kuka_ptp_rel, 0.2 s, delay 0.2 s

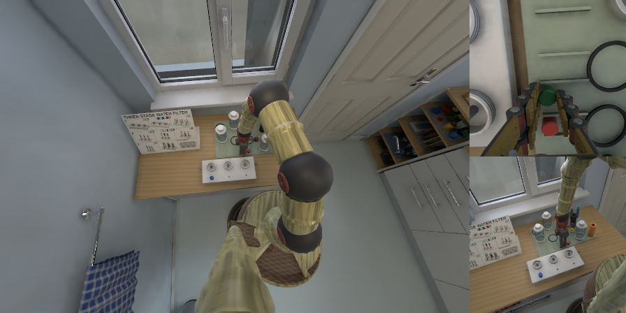R joints -29 36 44 86 0 14 -78, 472 241 36, 0 0 -100, 96 29 0, 24. Torso joints 395. Camera 33 207 1060, 35 7 -93, 20 -98 0

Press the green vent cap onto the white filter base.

PTP_REL {A1 -0.09, A2 -1.69, A3 0.06, A4 1.25, A5 -0.66, A6 -0.02, A7 1.23}
GRIP(0.4)
